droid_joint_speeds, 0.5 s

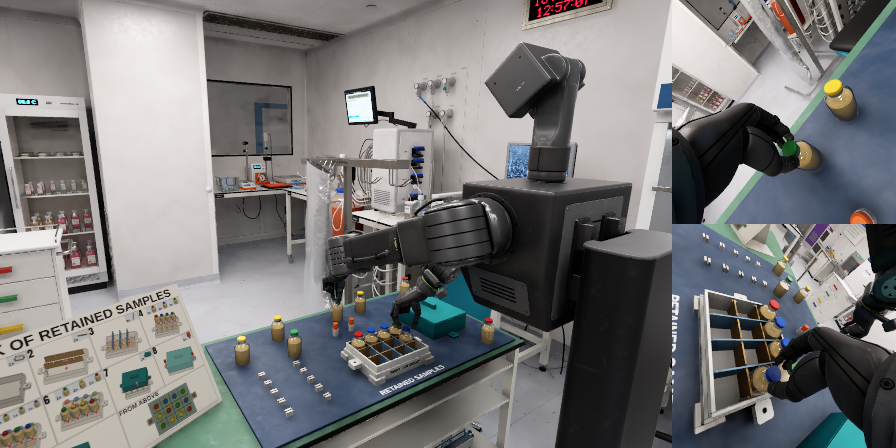R joints 68 37 -105 118 28 -51 59, 414 -18 994, 0 0 -100, 72 70 0, 25, tips 12 19 105, 20 57 106, 6 57 106, -8 35 52, -18 33 47. L joints 70 7 -93 41 59 -38 35, 690 39 983, 0 0 -100, -97 26 0, 18, tips 12 -22 105, 20 -53 106, 5 -52 106, -8 -34 55, -18 -33 50. Torso joints 905. Base. Camera -328 695 1515, 82 -53 -22, -54 -84 1

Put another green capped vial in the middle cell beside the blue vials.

[0.12, 0.25, 0.11, -0.19, 0.14, 0.05, 0.09, 0.63, 0.000, 0.005, 0.000, 0.002, 0.000, -0.002, 0.000, 0.000, 0.000, 0.000, 0.000, 0.005, 0.000, -0.002, 0.002, 0.14, 0.24, 0.01, 0.49, -0.01, -0.18, 0.06, 0.96, 0.000, 0.000, 0.000, 0.000, 0.000, 0.000, 0.000, 0.000, 0.000, 0.000, 0.000, -0.007, 0.001, -0.002, -0.004, 0.001, 0.000, 0.000, 0.000]
